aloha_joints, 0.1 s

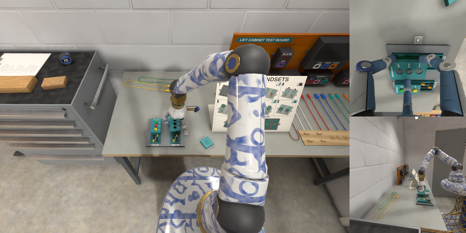R joints 7 47 32 106 -38 38 -103, 492 138 60, -1 1 -100, -87 49 1, 62, tips 0 -37 146, 32 17 146, -39 21 147. Torso joints 581. Base. Camera 13 151 795, 58 0 -82, 0 -100 0
[0.122, 0.821, 0.553, 1.853, -0.660, 0.663, -1.801, 0.44, 0.000, -0.037, 0.146, 0.032, 0.017, 0.146, -0.039, 0.021, 0.147, 0.581, 0.000, 0.000, 0.000]

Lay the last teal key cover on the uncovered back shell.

[0.135, 0.820, 0.557, 1.862, -0.654, 0.649, -1.801, 0.34, 0.000, -0.032, 0.144, 0.024, 0.017, 0.144, -0.025, 0.013, 0.144, 0.581, 0.000, 0.000, 0.000]
